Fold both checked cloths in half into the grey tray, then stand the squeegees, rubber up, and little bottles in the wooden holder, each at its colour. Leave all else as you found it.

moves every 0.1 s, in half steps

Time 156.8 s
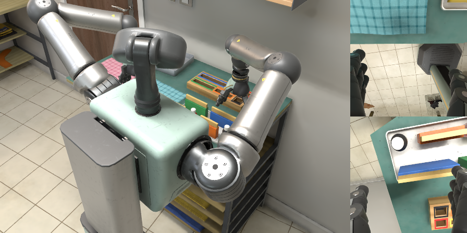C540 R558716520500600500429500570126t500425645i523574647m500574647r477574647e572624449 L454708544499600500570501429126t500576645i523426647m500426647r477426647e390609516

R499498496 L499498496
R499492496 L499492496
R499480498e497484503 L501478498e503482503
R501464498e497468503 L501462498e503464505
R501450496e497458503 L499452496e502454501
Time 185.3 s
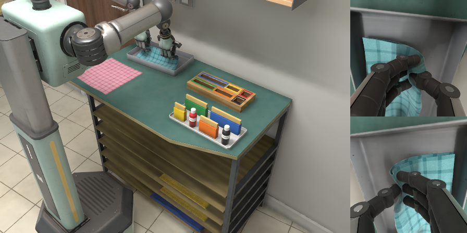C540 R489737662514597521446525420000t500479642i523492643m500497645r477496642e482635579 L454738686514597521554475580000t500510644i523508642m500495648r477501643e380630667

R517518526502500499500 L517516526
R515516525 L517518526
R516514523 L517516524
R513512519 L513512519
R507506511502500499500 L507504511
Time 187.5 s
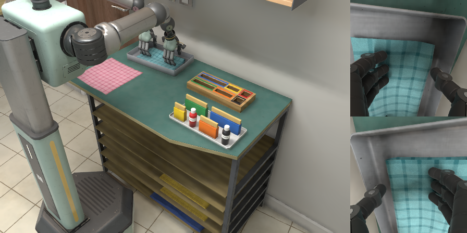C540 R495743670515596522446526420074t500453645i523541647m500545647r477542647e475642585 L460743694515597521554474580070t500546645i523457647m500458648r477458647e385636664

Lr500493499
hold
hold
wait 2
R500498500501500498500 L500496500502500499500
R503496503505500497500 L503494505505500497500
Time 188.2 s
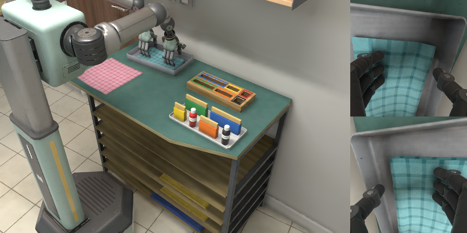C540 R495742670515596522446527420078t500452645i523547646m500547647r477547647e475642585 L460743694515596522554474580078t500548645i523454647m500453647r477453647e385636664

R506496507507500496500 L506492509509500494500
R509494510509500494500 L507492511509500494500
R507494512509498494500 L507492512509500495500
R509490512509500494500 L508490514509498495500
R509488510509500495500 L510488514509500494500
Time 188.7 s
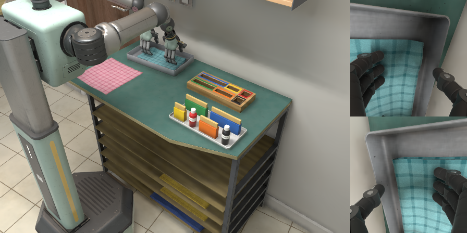C540 R498741674520594529448535422078t500452645i523547646m500547647r477547647e477642584 L463741698520594529552465578078t500548645i523454647m500453647r477453647e384635665

R507488512509500495500 L507488512509500494500
R507488512507500494500 L507488512509500495500
R507486511507500494500 L507486511507500496500e498508501
R503476503504500499500 L501476504e497502503
R495464491497500503500 L494464491495500503500e498492501
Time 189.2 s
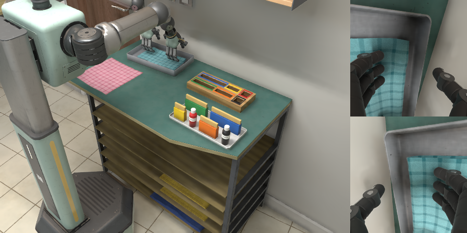C540 R500738677524591535449542425078t500452645i523547646m500547647r477547647e478640583 L465738701524591535550458575078t500548645i523454647m500453647r477453647e383635666

R487454481491500506500 L487452481489500507500e498478499
R479446475488500509500 L479446475488500507500e494468500
R468448465486502510500 L467450470488500507500
R452458459488502507500 L451460465488502507500
R436468453489502507500 L433468460490504509500
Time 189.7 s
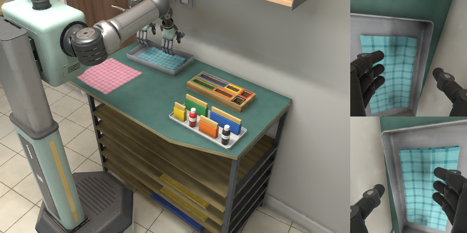C540 R493725670517595525446530421078t500452645i523547646m500547647r477547647e479630581 L457725694517595525554470579078t500549645i523454647m500453647r477453647e377626668

R423476446489502507500 L420476455490504509500
R416480442489504507500e505474488 L410480452491502506500
R416480442491504506500e502474491 L410482452491502506500
R414480442491504506500 L412482451491504506500e438478515
R416482442491504506500 L412482451491504506500e437478511
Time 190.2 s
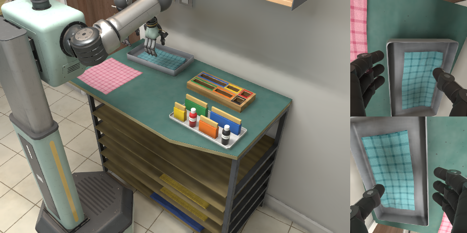C540 R470719655512598517442520421078t500452645i523547646m500547647r477547647e482622577 L434719682512598517558479579078t500549645i523454647m500453647r477453647e357618675

R418482443491504506500 L412482451491504506500
R416482442489504507500 L410482452490504509500
R414480442491504506500e485470504 L413480453490504509500
R414480442492502508500e483466505 L412480451491504506500e437482498
R416480442491502506500e485480506 L412482449491502506500e437480496
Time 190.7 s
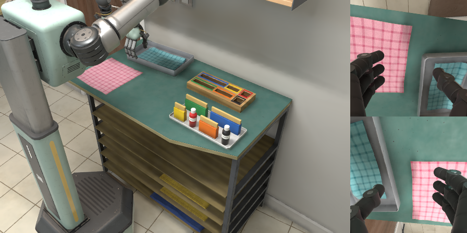C540 R446714640506599509438511422078t500452645i523547646m500547647r477547647e480615576 L409714669507599509562489578078t500549645i523454647m500453647r477453647e338614676

R416480440491504506500e479478508 L412482449492502508500e437490496
R419482445491504506500e475470507 L417482454492504508500e439496496
R428484449491504506500e479480508 L425484458491504506500e440500493
R441488458493502506500e488494507 L439486467493502506500
R459490472495502505500 L460490475495502505500
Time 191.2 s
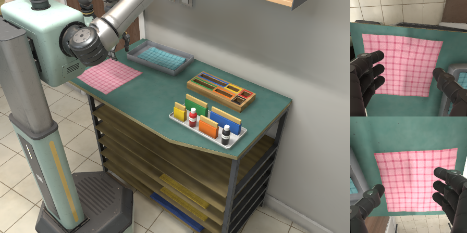C540 R425710626501600501436502423078t500452645i523547646m500547647r477547647e475610578 L387710658502600501564498577078t500549645i523454647m500453647r477453647e320612675

R479494483 L479494483
L492498492
hold
hold
R499498496
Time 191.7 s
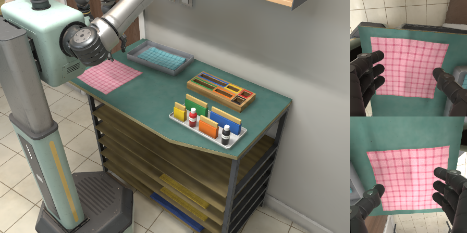C540 R423709624500600500435500424078t500452645i523547646m500547647r477547647e474610578 L384710656500600500565500576078t500549645i523454647m500453647r477453647e318613675

hold
hold
L503496495
hold
L501498496
